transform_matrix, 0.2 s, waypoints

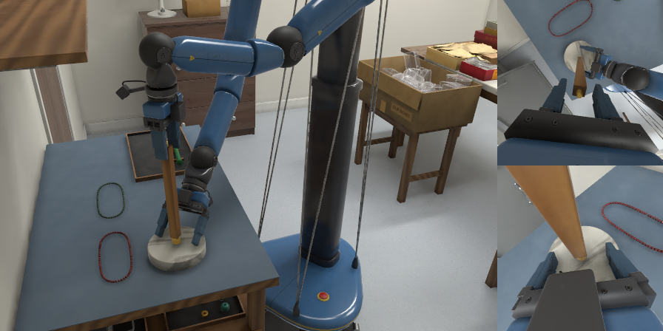R 662 -3 46, 75 27 -61, 34 -94 0, 94. L 667 1 307, 0 0 -100, -94 -34 0, 50. Base. Camera 1244 710 777, -67 -55 -50, -63 78 0
right matrix: 0.570 0.339 0.749 0.662 0.205 -0.941 0.270 -0.003 0.796 0.000 -0.605 0.046; gripper: 0.094
left matrix: 0.340 -0.940 0.000 0.667 -0.940 -0.340 0.000 0.001 0.000 0.000 -1.000 0.307; gripper: 0.050
base: 0.000 0.000 0.000

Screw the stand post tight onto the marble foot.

right matrix: 0.582 0.338 0.739 0.660 0.207 -0.941 0.267 -0.005 0.786 -0.002 -0.618 0.040
left matrix: 0.339 -0.941 -0.001 0.669 -0.941 -0.339 0.000 0.000 -0.001 0.001 -1.000 0.306
